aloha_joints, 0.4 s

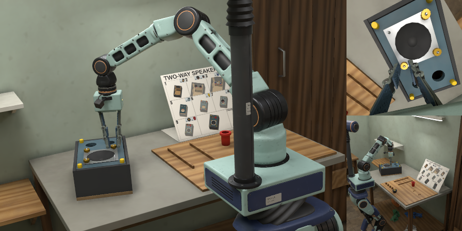R joints -12 46 31 79 -25 62 -108, 534 300 145, 0 0 -100, 43 90 0, 26. Torso joints 355. Base. Camera -1165 812 796, 87 -39 -31, -43 -90 -7
[-0.204, 0.800, 0.541, 1.373, -0.431, 1.082, -1.883, 0.19, 0.355, 0.000, 0.000, 0.000]

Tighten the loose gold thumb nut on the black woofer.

[-0.195, 0.810, 0.559, 1.371, -0.449, 1.084, -1.971, 0.07, 0.355, 0.000, 0.000, 0.000]
